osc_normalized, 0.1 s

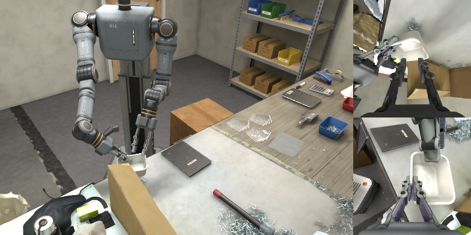R 583 109 98, -8 75 -66, 95 25 18, 2. L 594 166 167, 56 -18 -81, 21 98 -7, 30. Camera 1468 377 930, -83 -6 -56, -9 100 3

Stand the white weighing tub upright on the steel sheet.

[0.000, 0.000, 0.000, 0.000, 0.000, 0.000, 1.00, -0.015, 0.026, -0.009, -0.020, 0.005, 0.106, 0.36]
